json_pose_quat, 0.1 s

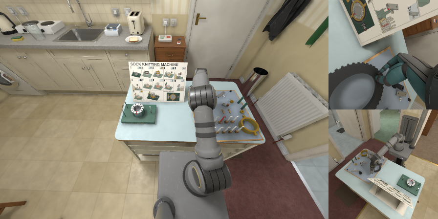R 579 -75 90, -37 -33 -87, 89 16 -43, 3, tips 14 28 104, 13 50 105, 6 37 55. Base. Camera 13 160 698, 58 1 -81, 2 -100 0
{"arm": {"position": [0.579, -0.075, 0.090], "rotation": [0.043, -0.599, -0.759, 0.252], "gripper": 0.003, "thumb": [0.014, 0.028, 0.104], "index": [0.013, 0.050, 0.105], "middle": [0.006, 0.037, 0.055]}, "base": [0.000, 0.000, 0.000]}

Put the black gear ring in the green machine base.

{"arm": {"position": [0.561, 0.002, 0.105], "rotation": [0.021, -0.521, -0.814, 0.258], "gripper": 0.000, "thumb": [0.014, 0.037, 0.101], "index": [0.015, 0.040, 0.101], "middle": [0.005, 0.038, 0.053]}}
